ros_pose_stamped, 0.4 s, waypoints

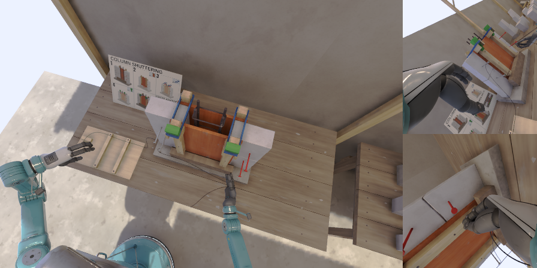R 671 -357 185, 67 36 64, 66 9 -75, 0, tips 14 45 124, 22 50 126, 4 51 124. L 556 236 363, 50 -28 -82, -57 61 -56, 66, tips 15 -6 125, 21 -87 126, 4 -87 126. Base. Camera 460 -259 1203, 35 8 -93, 29 -96 2
right_pose: {position: {x: 0.6712, y: -0.3575, z: 0.1854}, orientation: {x: -0.386, y: 0.173, z: -0.551, w: 0.719}}
right_gripper: {position: 0.0000}
right_thumb: {thumb_x: 0.0137, thumb_y: 0.0445, thumb_z: 0.1238}
right_index: {index_x: 0.0218, index_y: 0.0503, index_z: 0.1255}
right_middle: {middle_x: 0.0039, middle_y: 0.0513, middle_z: 0.1237}
left_pose: {position: {x: 0.5558, y: 0.2360, z: 0.3634}, orientation: {x: -0.375, y: 0.877, z: -0.239, w: 0.182}}
left_gripper: {position: 0.0659}
left_thumb: {thumb_x: 0.0154, thumb_y: -0.0061, thumb_z: 0.1246}
left_index: {index_x: 0.0212, index_y: -0.0871, index_z: 0.1258}
left_middle: {middle_x: 0.0045, middle_y: -0.0869, middle_z: 0.1256}
base: {forward: 0.0000, left: 0.0000, turn_left: 0.000}

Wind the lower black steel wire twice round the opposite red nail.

right_pose: {position: {x: 0.6683, y: -0.3619, z: 0.1822}, orientation: {x: -0.379, y: 0.206, z: -0.560, w: 0.707}}
right_thumb: {thumb_x: 0.0166, thumb_y: 0.0585, thumb_z: 0.1185}
right_index: {index_x: 0.0201, index_y: 0.0394, index_z: 0.1209}
right_middle: {middle_x: 0.0041, middle_y: 0.0492, middle_z: 0.1231}
left_gripper: {position: 0.0662}
left_thumb: {thumb_x: 0.0150, thumb_y: -0.0054, thumb_z: 0.1246}
left_index: {index_x: 0.0212, index_y: -0.0874, index_z: 0.1257}
left_middle: {middle_x: 0.0046, middle_y: -0.0870, middle_z: 0.1256}
